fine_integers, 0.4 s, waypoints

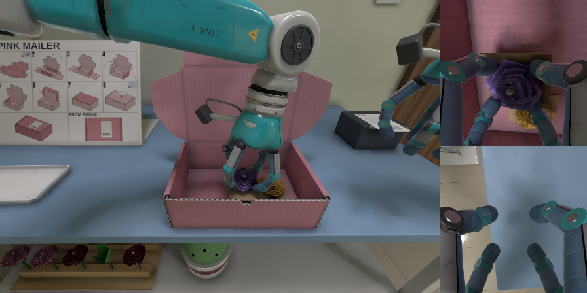R 397 -280 154, 4 12 -99, 69 -72 -6, 45, tips 0 -29 123, 29 0 123, 0 29 123, -29 0 123. L 421 -45 62, -8 16 -98, 72 69 5, 43, tips 0 28 123, 31 0 123, 0 -28 123, -24 0 122. Base. Head 0 32. Camera 166 0 287, 85 0 -53, 0 -100 0
39676,-28030,15380,-28210,-11265,-1268,4464,0,-2896,12309,2909,0,12293,0,2908,12314,-2938,0,12337,42090,-4474,6156,-11699,-27585,-1730,4328,0,2840,12276,3050,0,12285,0,-2828,12286,-2424,0,12202,0,0,0,-9,5571

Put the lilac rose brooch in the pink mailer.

39662,-28020,15387,-28211,-11264,-1269,4514,0,-2919,12351,2882,0,12364,0,2940,12358,-2866,0,12360,41913,-4159,2943,-11703,-27613,-1710,2877,0,2339,12126,2153,-50,12033,200,-1981,12035,-1973,-50,12052,-1,-1,6,-3,5571
